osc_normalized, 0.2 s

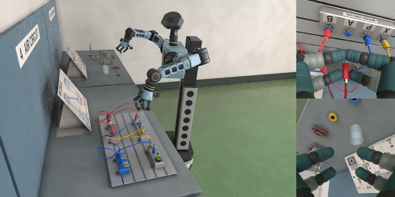R 488 -327 1043, 43 -25 -87, 52 86 0, 29, tips 19 -23 109, 19 23 109, -19 23 109, -19 -23 109. L 298 604 958, 33 17 -93, -46 89 0, 0, tips 19 5 107, 19 -5 107, -19 -11 108, -19 12 108. Base. Camera 303 1688 1586, -4 -89 -45, -100 3 4

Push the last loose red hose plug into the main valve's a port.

[0.000, 0.000, 0.000, 0.000, 0.000, 0.000, 0.48, 0.000, 0.000, 0.000, 0.000, 0.000, 0.000, 0.000, 0.000, 0.000, 0.000, 0.000, 0.000, 0.006, 0.020, -0.107, 0.063, -0.132, -0.156, 1.00, 0.000, 0.000, 0.000, 0.000, 0.000, 0.000, 0.000, 0.000, 0.000, 0.000, 0.000, 0.000, 0.000, 0.000, 0.000]
